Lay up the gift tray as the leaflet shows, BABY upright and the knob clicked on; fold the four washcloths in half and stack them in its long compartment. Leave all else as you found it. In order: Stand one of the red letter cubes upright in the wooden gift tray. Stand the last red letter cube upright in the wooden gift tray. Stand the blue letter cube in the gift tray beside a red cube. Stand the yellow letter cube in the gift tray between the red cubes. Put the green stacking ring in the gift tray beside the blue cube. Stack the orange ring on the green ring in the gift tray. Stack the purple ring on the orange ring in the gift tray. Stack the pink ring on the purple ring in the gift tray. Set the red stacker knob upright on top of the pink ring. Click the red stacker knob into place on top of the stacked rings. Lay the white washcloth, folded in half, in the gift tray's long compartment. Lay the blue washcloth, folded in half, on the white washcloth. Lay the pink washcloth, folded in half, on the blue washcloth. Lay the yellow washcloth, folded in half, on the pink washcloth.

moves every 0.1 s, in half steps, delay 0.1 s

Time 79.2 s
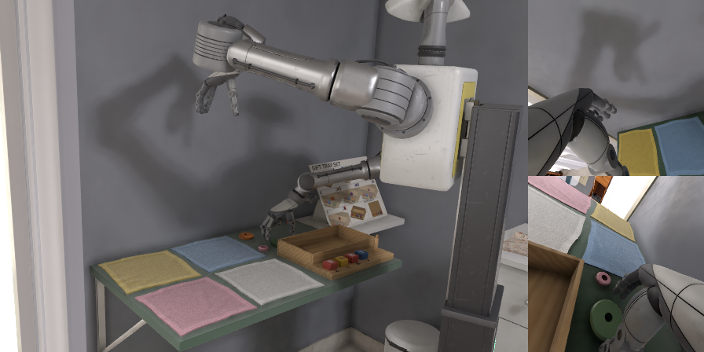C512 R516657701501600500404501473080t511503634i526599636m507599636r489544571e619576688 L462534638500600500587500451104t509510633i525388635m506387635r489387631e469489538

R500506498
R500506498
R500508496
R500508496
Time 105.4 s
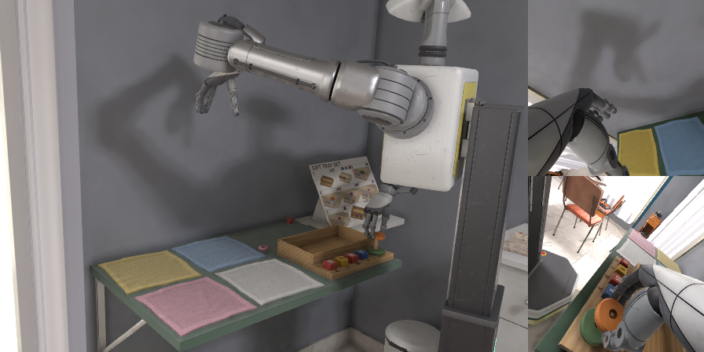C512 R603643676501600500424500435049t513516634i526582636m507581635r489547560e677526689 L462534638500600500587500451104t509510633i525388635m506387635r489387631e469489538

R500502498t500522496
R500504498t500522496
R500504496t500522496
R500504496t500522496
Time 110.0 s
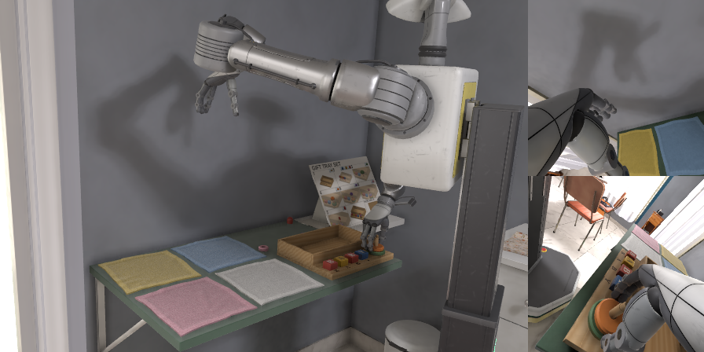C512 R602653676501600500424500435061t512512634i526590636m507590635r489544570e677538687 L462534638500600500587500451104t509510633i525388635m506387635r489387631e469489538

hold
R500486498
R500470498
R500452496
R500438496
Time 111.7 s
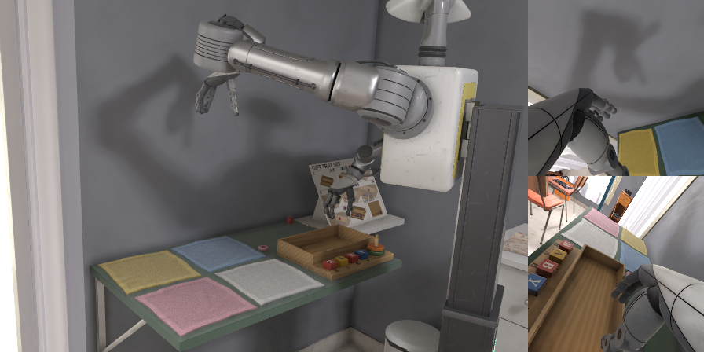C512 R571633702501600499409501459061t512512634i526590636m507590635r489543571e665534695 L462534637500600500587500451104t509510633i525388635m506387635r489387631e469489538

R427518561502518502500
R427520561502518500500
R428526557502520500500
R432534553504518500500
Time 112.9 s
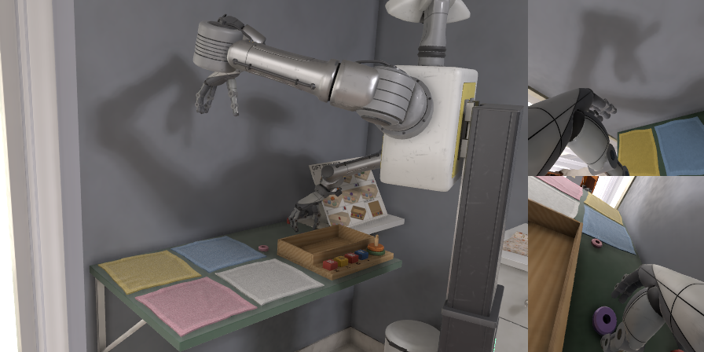C512 R544656725501600500402501482061t512512634i526590636m507590635r489543571e636565694 L462534638500600500587500451104t509510633i525388635m506387635r489387631e469489538

hold
hold
hold
R500500496
R500504496
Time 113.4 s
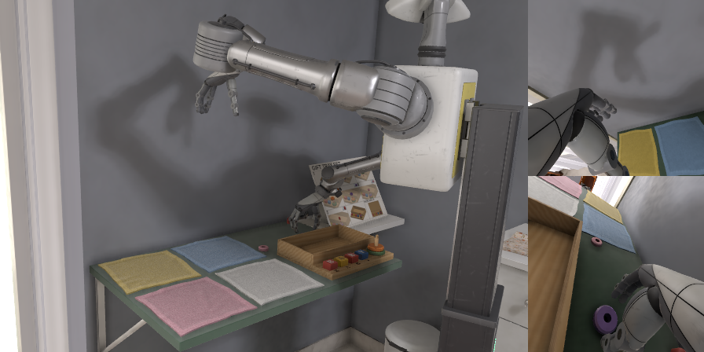C512 R544657725501600500402501483061t512512634i526590636m507590635r489543571e636565694 L462534638500600500587500451104t509510633i525388635m506387635r489387631e469489538

R500506496
R500506498500498502500
R500506498
R502506498
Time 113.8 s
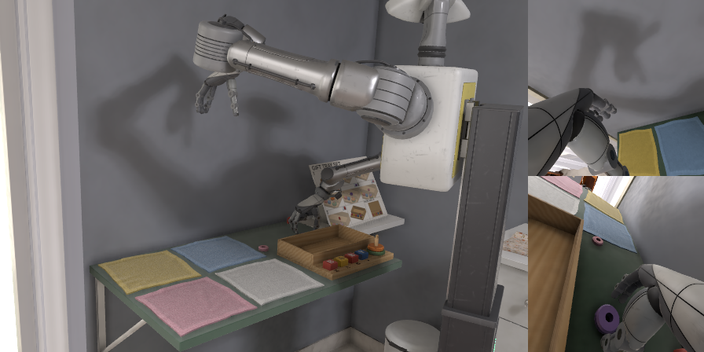C512 R543659725500600500402500482061t512512634i526590636m507590635r489543571e635567693 L462534638500600500587500451104t509510633i525388635m506387635r489387631e469489538

R502506496
R502506496
R500506496
R500506498
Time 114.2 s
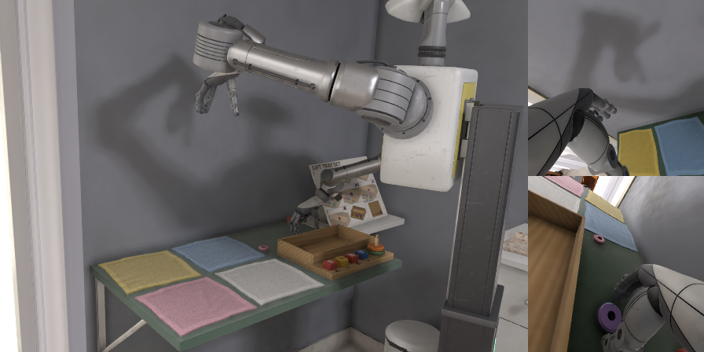C512 R544660725500600500402500482061t512512634i526590636m507590635r489543571e634568693 L462534638500600500587500451104t509510633i525388635m506387635r489387631e469489538

R500506498
R500506496
R500504496
R502504498
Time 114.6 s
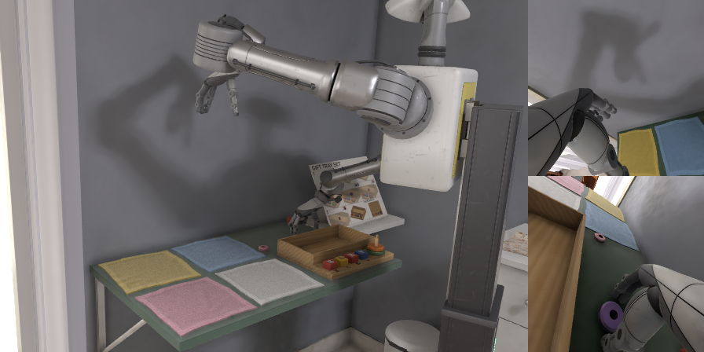C512 R543662725500600500402500482061t512512634i526590636m507590635r489543571e633569692 L462534638500600500587500451104t509510633i525388635m506387635r489387631e469489538

R502502498
hold
R500498498
hold
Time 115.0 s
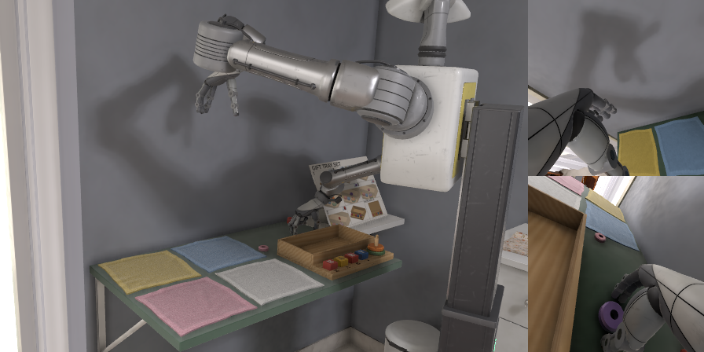C512 R543662725499600500402499482061t512512634i526590636m507590635r489543571e633569692 L462534637500600500587500451104t509510633i525388635m506387635r489387631e469489538

hold
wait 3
R502498498t501503500i500497500m500497500
Rt501505500i500495500m500495500
hold
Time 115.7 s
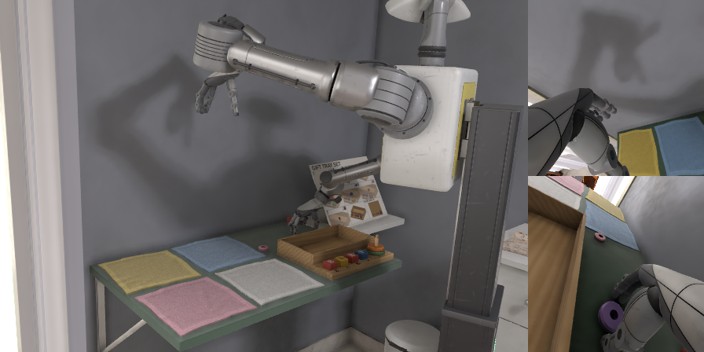C512 R543662725500600500402500482061t512513634i526589636m507589635r489543571e633569692 L462534638500600500587500451104t509510633i525388635m506387635r489387631e469489538

Rt501504500i500495500m500495500
Rt501504500i500495500m500495500
Ri500494500m500495500
Rt501504500i500494500m500495500
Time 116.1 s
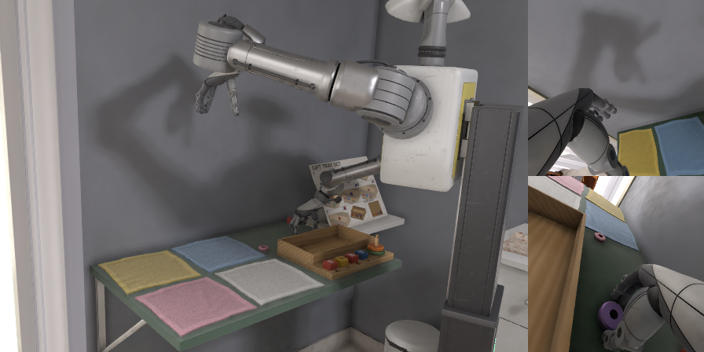C512 R543662725500600500402500482049t513518634i526584636m507583635r489543571e633569692 L462534638500600500587500451104t509510633i525388635m506387635r489387631e469489538

Rt501504500i500494499m500495500
Ri500493499m500495500
Rt500499500i500498500m500499500
Rt500507499i499497500m500497499r500500499
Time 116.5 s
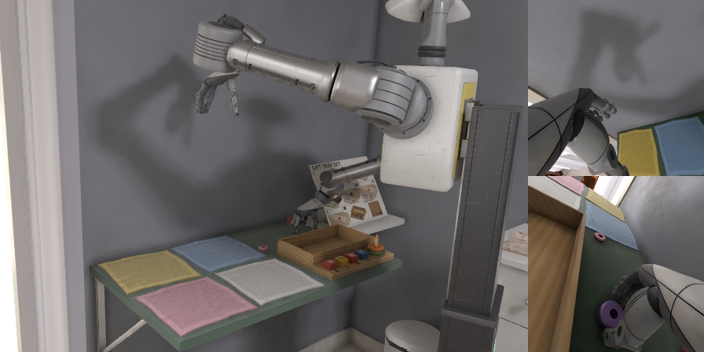C512 R543662725500600500402500482042t514520634i526579635m507578636r489543571e633569692 L462534638500600500587500451104t509510633i525388635m506387635r489387631e469489538

Rt501516497i499494499m500494498r500500497
Rt502522495i498490498m500491497
Rt501520496r500500497
Rt501520496i498488498m500490497r500500497
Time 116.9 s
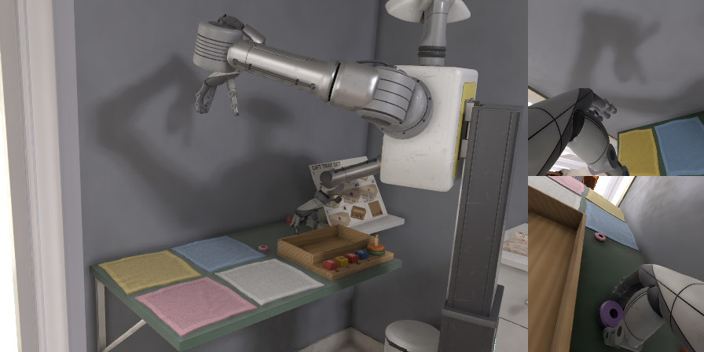C512 R543662725500600500402500482040t514522634i526578636m507578635r489543569e633569692 L462534638500600500587500451104t509510633i525388635m506387635r489387631e469489538

Rt501520496r500500497
Rt501520496r500500497
Rt501520496r500501497
Rt501520495r500501497
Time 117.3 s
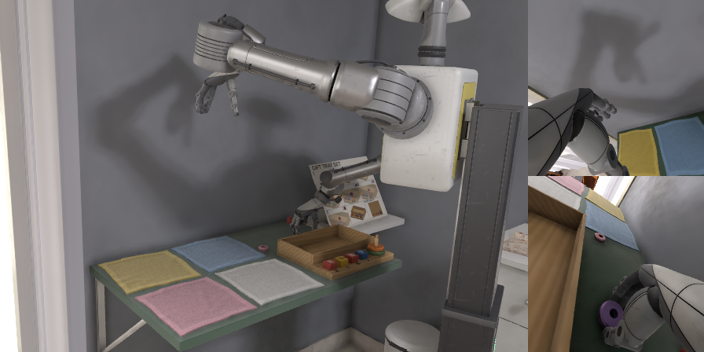C512 R543662725500600500402500482039t514522634i526578636m507577635r489544565e633569692 L462534638500600500587500451104t509510633i525388635m506387635r489387631e469489538

R502492498t501520495r500501497
R502480496t501520495r500501498
R502464496t501520496
R503448494t501520496r500502499
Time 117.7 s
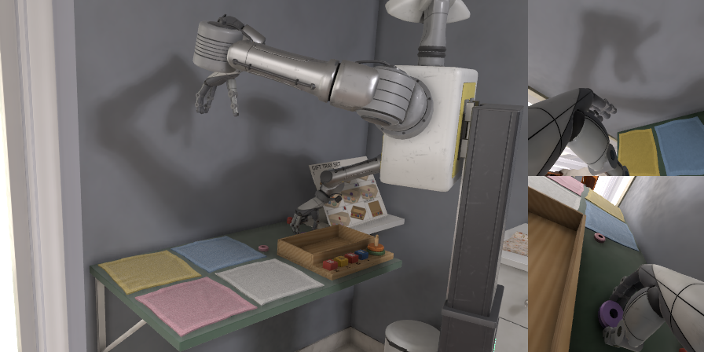C512 R544662725500600500402500482039t514522634i526578636m507577635r489545562e634568692 L462534638500600500587500451104t509510633i525388635m506387635r489387631e469489538

R507432491t501520496
R514418483500498500500t501520495i499489497
R527414477500496500500t501521495
R538420468500496500500t501521495
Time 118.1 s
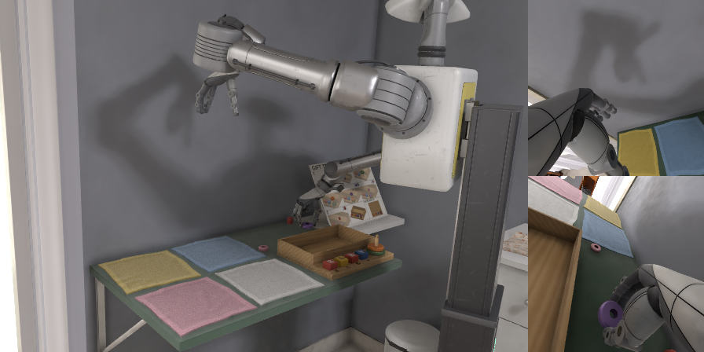C512 R545648724500600500402500481039t514522634i526578636m507577635r489547560e641561695 L462534638500600500587500451104t509510633i525388635m506387635r489387631e469489538

R549430459500494500500t501521496
R558444450498492500500t501520496
R566456445498492500500t501520496
R571468441498492500500t501521495
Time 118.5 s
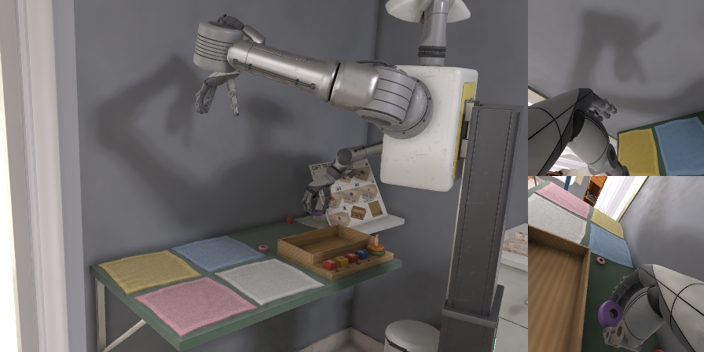C512 R553635718500600501402500478039t514522634i526578635m507577635r489547560e654548697 L462534638500600500587500451104t509510633i525388635m506387635r489387631e469489538

R571476439498492500500t501521495
R573482437498490500500t501521495
R573488437498490500500t501521495e539434492
R573492437500490500500t501521495e533436491
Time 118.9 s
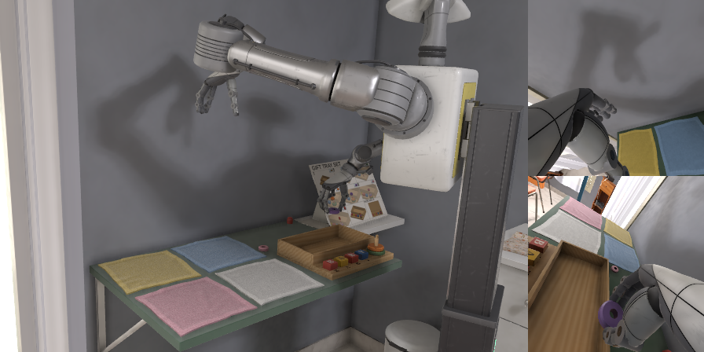C512 R569629705500600501404500472039t514522634i526578635m507577635r489547560e666535695 L462534638500600500587500451104t509510633i525388635m506387635r489387631e469489538

R573494437500492500500t501521495
R575494436498492500500t501521495
R575496436498492500500t501521495
R573500435500490500500t501521495
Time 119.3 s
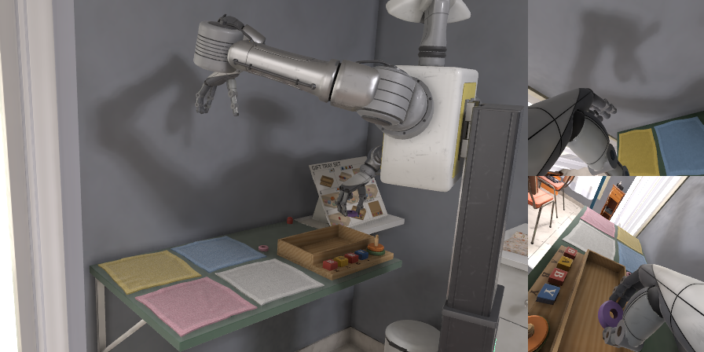C512 R584628692499600501406500466039t514522634i526578635m507577635r489547560e673520692 L462534638500600500587500451104t509510633i525388635m506387635r489387631e469489538

R571506437500490498500t501521495
R564514442498492498500t501521495
R553524453498494500500t501521495
R536536466500496500500t501521495
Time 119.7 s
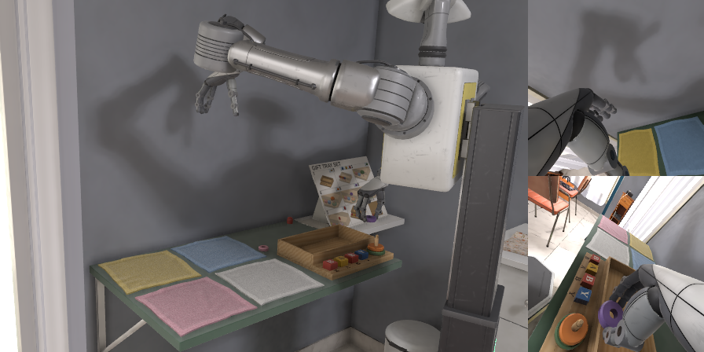C512 R598629681500600501408500460039t514522634i526578635m507577635r489547560e677512689 L462534638500600500587500451104t509510633i525388635m506387635r489387631e469489538

R520538478t501521495
R509534489t501521495
R503522494t501521495
Rt501521495
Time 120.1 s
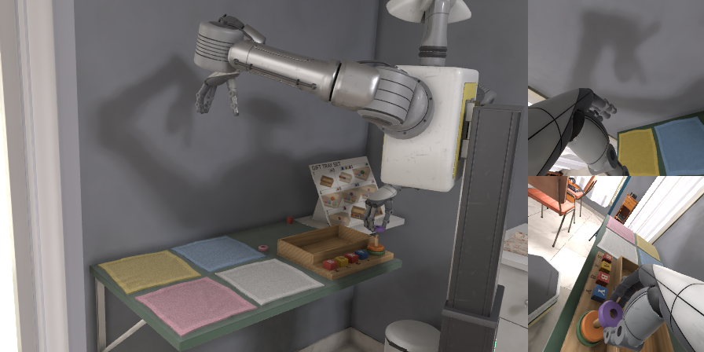C512 R603637676500600501409500458039t514522634i526578635m507577635r489547560e682519686 L462534638500600500587500451104t509510633i525388635m506387635r489387631e469489538

Rt501521495
Rt501521495
Rt501521495
R502500496t501521495
R502506498t501521495
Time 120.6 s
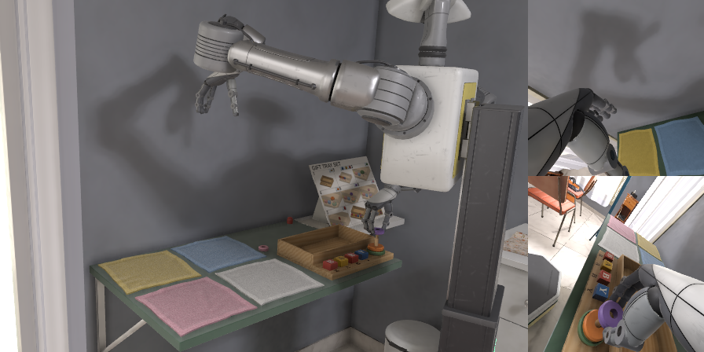C512 R603638676500600501409500458039t514522634i526578635m507577635r489547560e682521686 L462534638500600500587500451104t509510633i525388635m506387635r489387631e469489538

R500508498t501521495
R500510496t501521495
R500508496t501521495
R500506496t501521495
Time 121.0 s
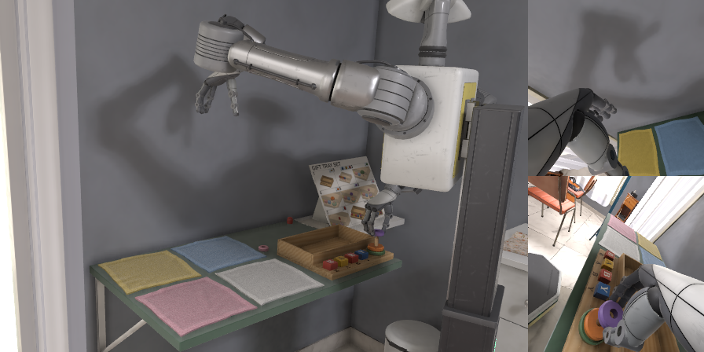C512 R603640676500600501409500458039t514522634i526578635m507577635r489547560e682523686 L462534638500600500587500451104t509510633i525388635m506387635r489387631e469489538

R500504496t501521495
R500504496t501521495
R500504498t501521495
R500504498t501521495
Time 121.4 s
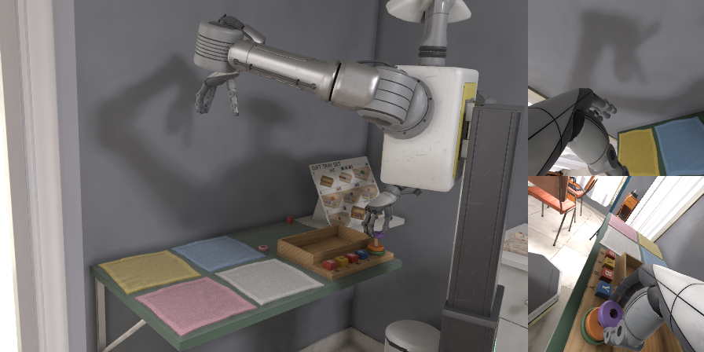C512 R603642676500600500409500458039t514522634i526578635m507577635r489547560e682525685 L462534638500600500587500451104t509510633i525388635m506387635r489387631e469489538

R500502498t501521495
R500502496t501521495
R500504496t501521495
R500504496t501521495
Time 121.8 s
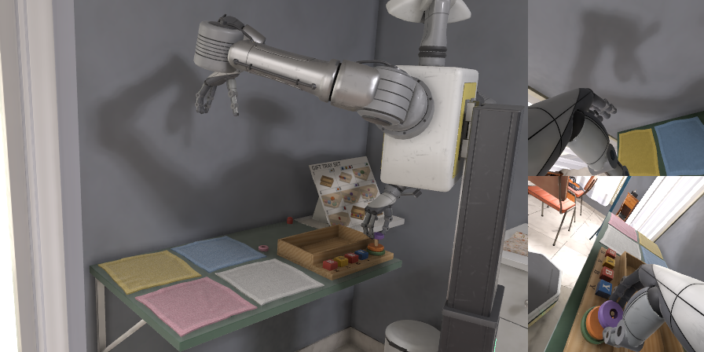C512 R603643676500600501409500458039t514522634i526578635m507577635r489547560e682526685 L462534638500600500587500451104t509510633i525388635m506387635r489387631e469489538

R502504496t501521495
R502504496t501521495
R500506496t501521495
R500506498t501521495
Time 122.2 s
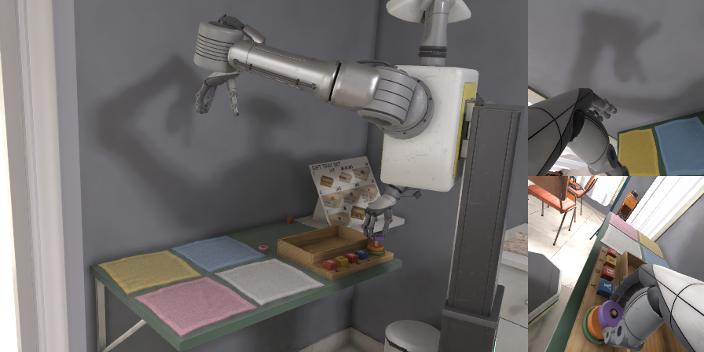C512 R603644676500600500409500458039t514522634i526578635m507577635r489547560e682527685 L462534638500600500587500451104t509510633i525388635m506387635r489387631e469489538

R500508498t501521495
R500510498t501521495
R500510496t501521495
R500510496t501521495
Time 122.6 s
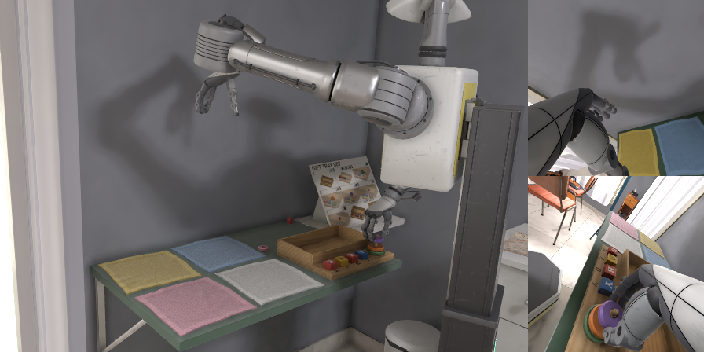C512 R603646676500600500409500458039t514522634i526578635m507577635r489547560e682529685 L462534638500600500587500451104t509510633i525388635m506387635r489387631e469489538

R500510496t501521495
R500510496t501521495
R500508498t501521495
Rt501521495
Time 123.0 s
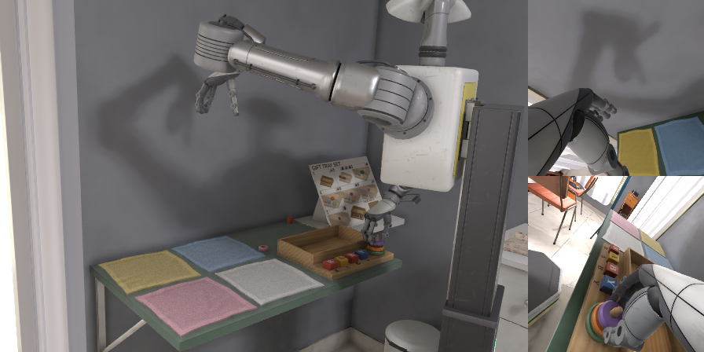C512 R603649676500600501409500458039t514522634i526578635m507577635r489547560e682532685 L462534638500600500587500451104t509510633i525388635m506387635r489387631e469489538

Rt501521495
Rt501521495
Rt501521495
Rt501521495
Rt501521495
Rt500512498i499494499m500495499
Rt500501500i500499500m500499500
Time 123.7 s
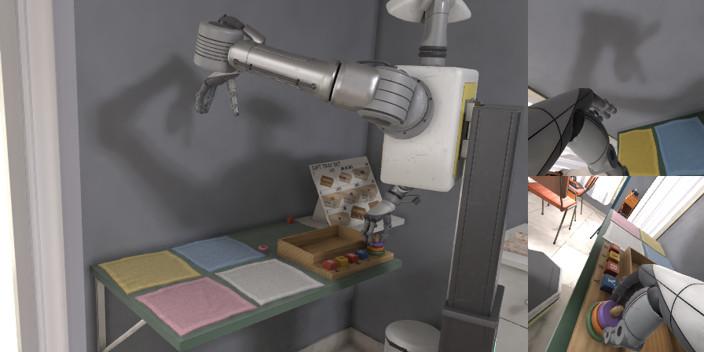C512 R603649676500600501409500458039t514522634i526578635m507577635r489547560e682532685 L462534638500600500587500451104t509510633i525388635m506387635r489387631e469489538

Rt500499500i500501500m500501500
hold
Rt500500499i500501500m500501500
Rt500499500i500501500m500501500
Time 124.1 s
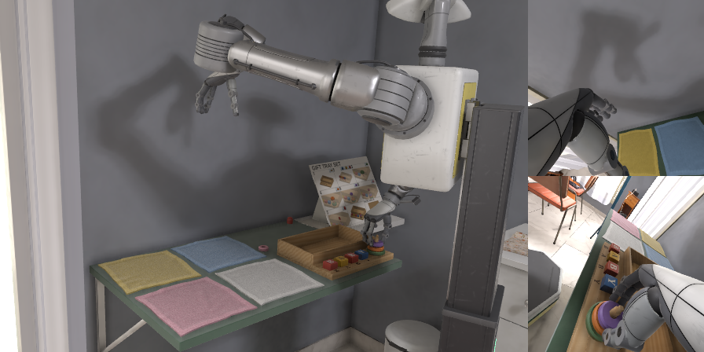C512 R603649676500600501409500458043t514520634i526579635m507579635r489547560e682532685 L462534638500600500587500451104t509510633i525388635m506387635r489387631e469489538

Rt499496500i500505500m500505500
Rt499496500m500506500r500498505
Rt500498500
Ri499501500m500502500r500499506
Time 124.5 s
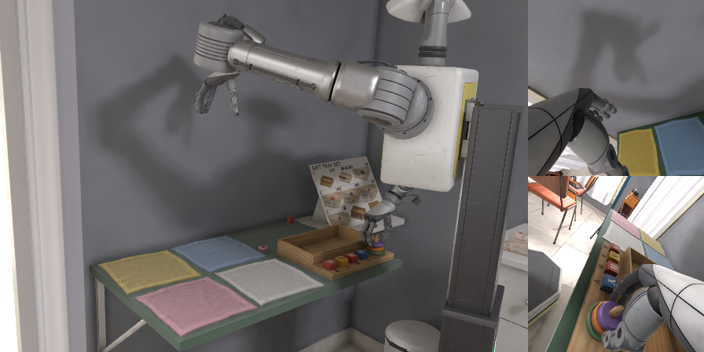C512 R603649676500600501409500458051t513516634i526584636m507584635r489545563e682532685 L462534638500600500587500451104t509510633i525388635m506387635r489387631e469489538

Rr500499506
Rr500499505
Rr500499504
hold
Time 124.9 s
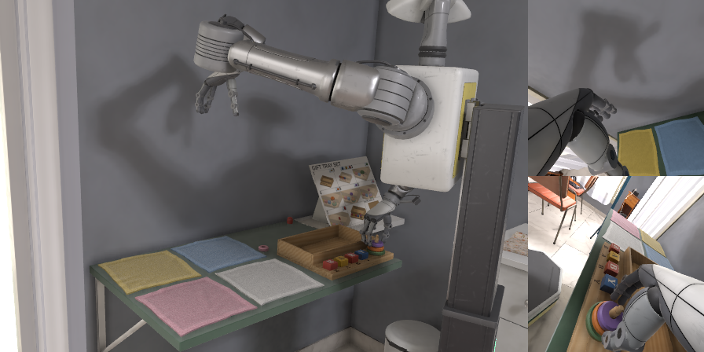C512 R603649676500600501409500458052t513516634i525584636m507585635r489544569e682532685 L462534638500600500587500451104t509510633i525388635m506387635r489387631e469489538

hold
R500486496
R500470496
R500452496
R498440498e497448508
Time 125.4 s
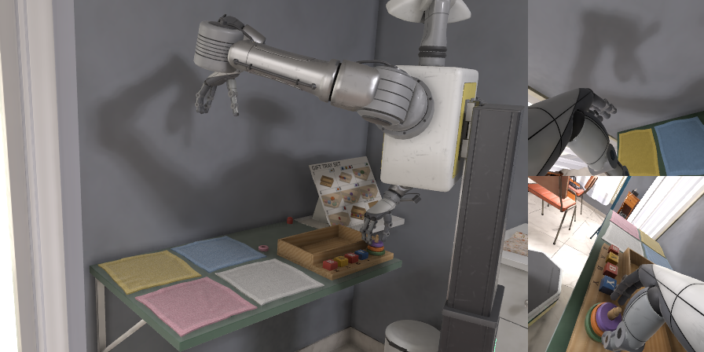C512 R603647676500600500409500458052t513516634i525584636m507585635r489544571e682530685 L462534638500600500587500451104t509510633i525388635m506387635r489387631e469489538

R488432499500504500500
R472432499500512500500
R452452499500522500500
R436474501500530500500
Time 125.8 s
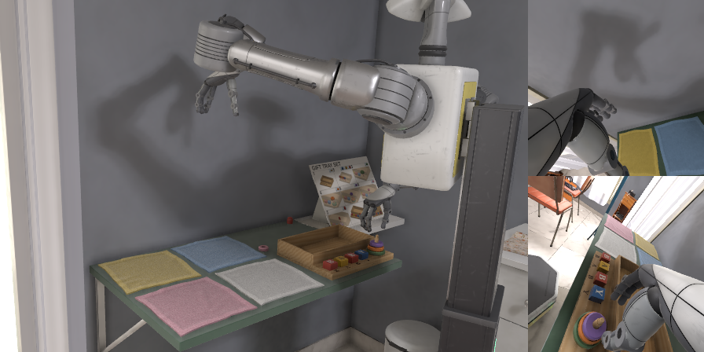C512 R601634676500600501408500461052t513516634i525584636m507585635r489544571e684521684 L462535638500600500587500451104t509510633i525388635m506387635r489387631e469489538

R427488504500534502500
R425492506500536502500
R423496506502536500500
R423496506502536500500
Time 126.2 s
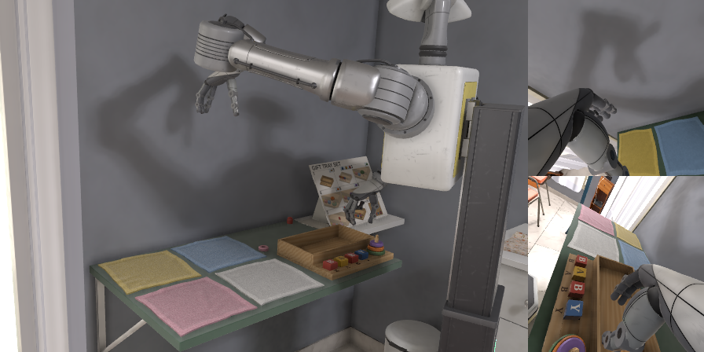C512 R587631678500600500401500483052t513516634i525584636m507585635r489544571e690543674 L463534638500600500587500451104t509510633i525388635m506387635r489387631e469489538

R425498504502534500500
R425500504502534502500
R425502504502534502500
R425502502502534500500
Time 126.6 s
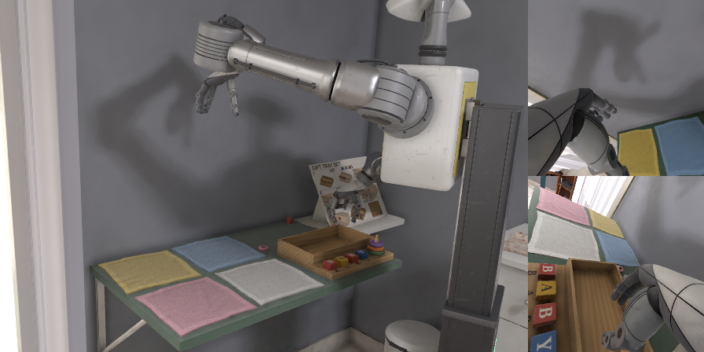C512 R571631679500600500400500508052t513516634i525584636m507585635r489544571e682567667 L462534638500600500587500451104t509510633i525388635m506387635r489387631e469489538

R425502502502534500500
R425504504502534500500
R425506504502534500500
R425506504502534500500
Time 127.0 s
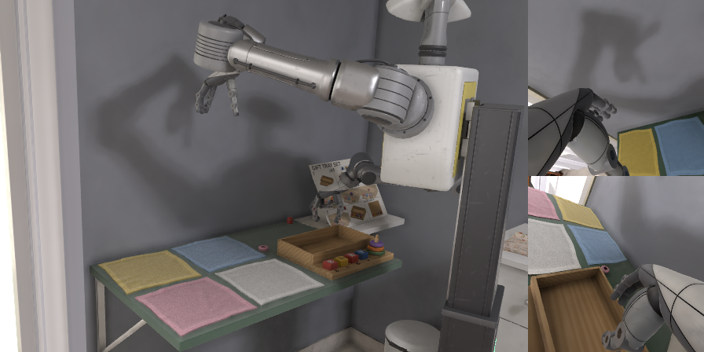C512 R556632681500600500405500532052t513516634i525584636m507585635r489544571e666586661 L462534638500600500587500451104t509510633i525388635m506387635r489387631e469489538

R425508502502534500500
R425508502502534500500
R425510504502534500500
R425510504502532500500
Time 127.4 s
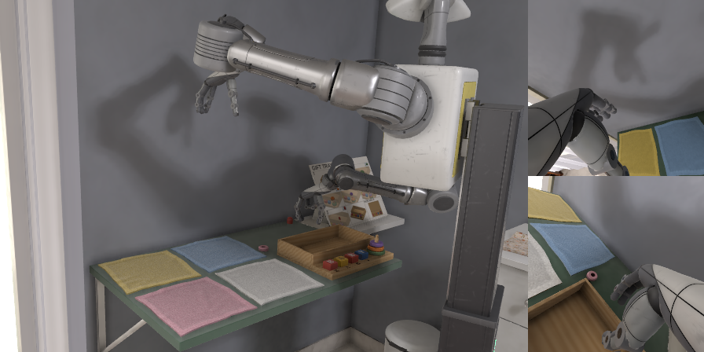C512 R540634682500600500416500555052t513516634i525584636m507585635r489544571e647599654 L462534638500600500587500451104t509510633i525388635m506387635r489387631e469489538

R425512504502532500500
R425512504502534500500
R425514504502534500500
R425518504502534500500
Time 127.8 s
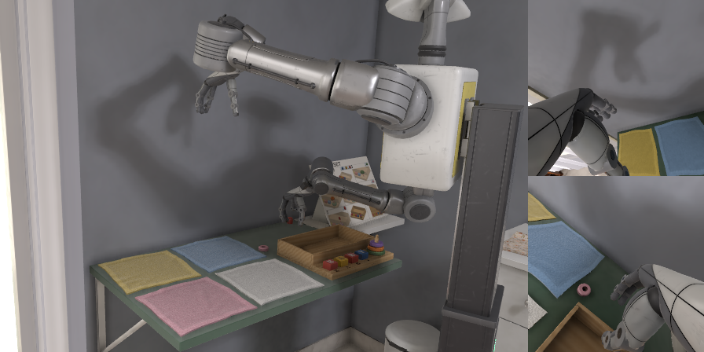C512 R525636684500600499432501573052t513516634i525584636m507585635r489544571e626606648 L462534638500600500587500451104t509510633i525388635m506387635r489387631e469489539

R427522504502534500500
R429528505502532498500e403498482
R437542503502528498500e417496487
R451554503502522500500e438490499
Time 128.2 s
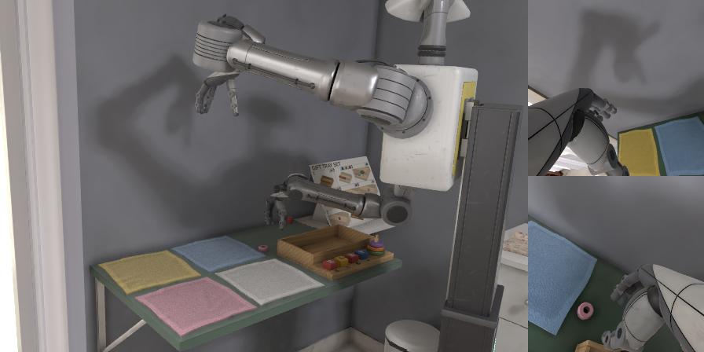C512 R509641685501600499451501587052t513516634i525584636m507585635r489544571e606607643 L462534637500600500587500451104t509510633i525388635m506387635r489387631e469489539

R470558501502514500500e466488513
R486554503502508502500e483490512
R498544502e491498505
R502532500
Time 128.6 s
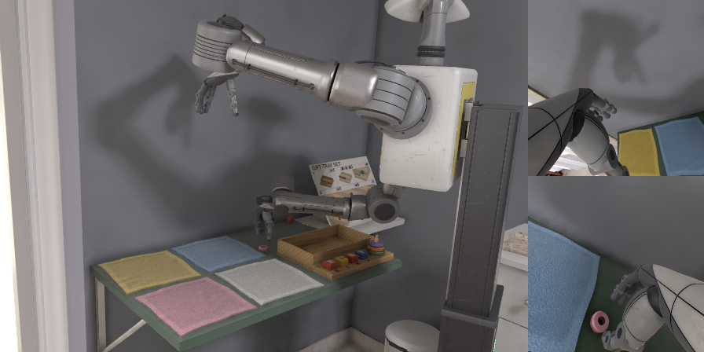C512 R501651685501600500462501592052t513516634i525584636m507585635r489544571e598605643 L462534637500600500587500451104t509510633i525388635m506387635r489387631e469489538

R502516498500500500500
hold
hold
hold
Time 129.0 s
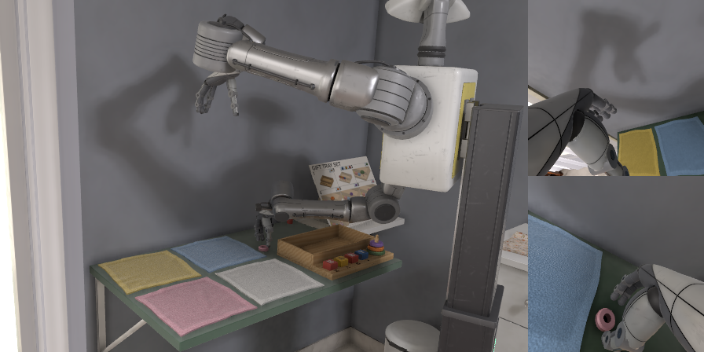C512 R501656686501600500463501593052t513516634i525584636m507585635r489544571e598606643 L462534637500600500587500451104t509510633i525388635m506387635r489387631e469489538

hold
hold
R502498500
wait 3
R502500498
R502504498
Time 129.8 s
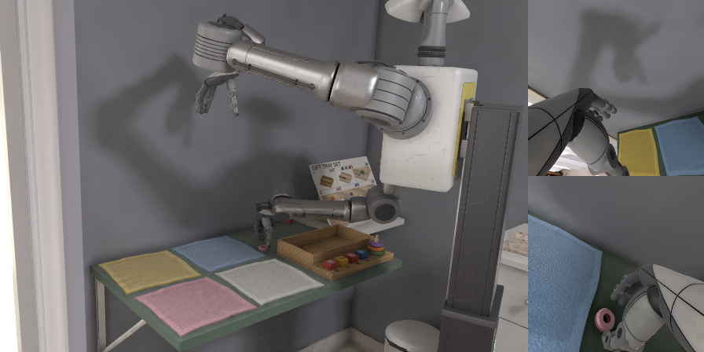C512 R501656686501600500463500593052t513516634i525584636m507585635r489544571e598606643 L462534637500600500587500451104t509510633i525388635m506387635r489387631e469489538

R500506498
R500506498
R500506498
R500508498
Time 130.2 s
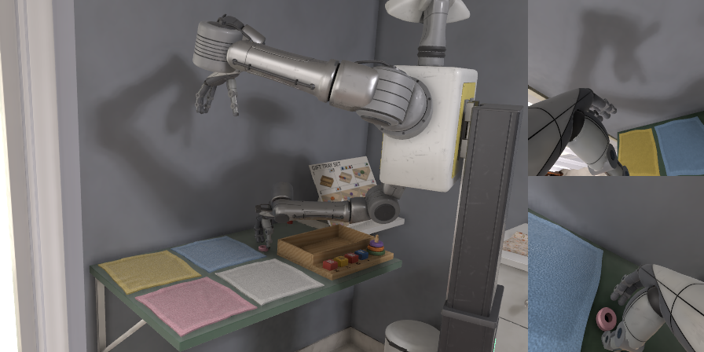C512 R501658686501600500462500593052t513516634i525584636m507585635r489544571e598606643 L462534637500600500587500451104t509510633i525388635m506387635r489387631e469489538

R500508498
R502506498502500502500
R502506498
R502506498
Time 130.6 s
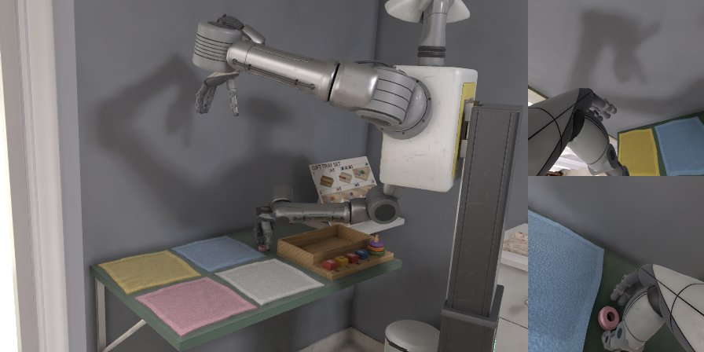C512 R501660686500600500463500593052t513516634i525584636m507585635r489544571e598606643 L462534637500600500587500451104t509510633i525388635m506387635r489387631e469489538

R500506498
R500508498
R500508498
R502506498
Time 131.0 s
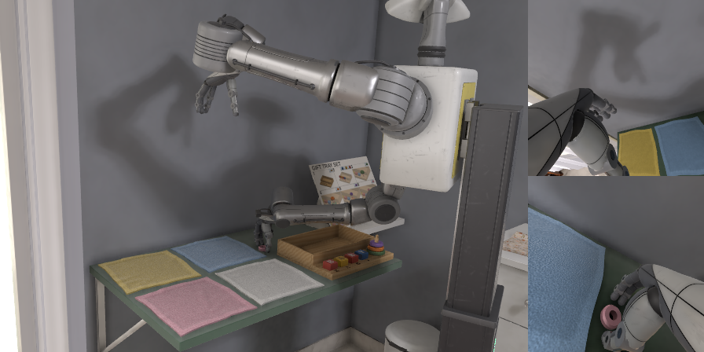C512 R501662686500600500463500593052t513516634i525584636m507585635r489544571e598606642 L462534637500600500587500451104t509510633i525388635m506387635r489387631e469489538

R502504498
hold
R502498498
hold
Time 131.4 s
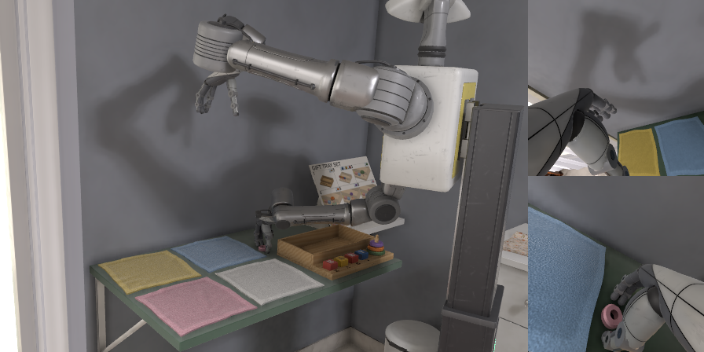C512 R501662686500600501462499593052t513517634i525585636m507585635r489544571e598606642 L462534637500600500587500451104t509510633i525388635m506387635r489387631e469489538

hold
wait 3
Rt500501500i500499500m500499500
Rt501504500i500496500m500496500
Rt501505500i500495500m500495500
